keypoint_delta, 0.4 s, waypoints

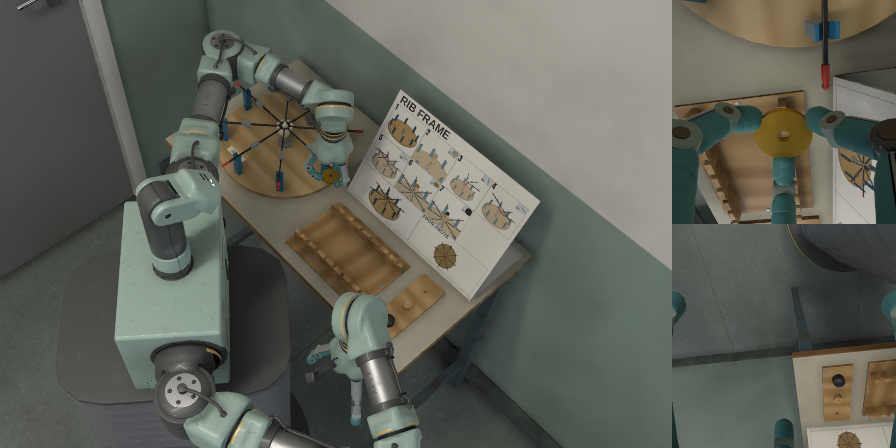R 87 1366 577, 0 100 0, -9 0 100, 142, tips 0 -82 147, 71 41 147, -71 41 147. L 51 1472 1130, 0 100 -1, 43 0 90, 36, tips 0 26 146, 23 -13 146, -22 -13 146. Base. Camera 1592, 4 83 56, 100 -4 0

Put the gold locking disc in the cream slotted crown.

R500500500500500500500500500 L414495637493501488506501515t500491497i488506495m512506495 B500500500
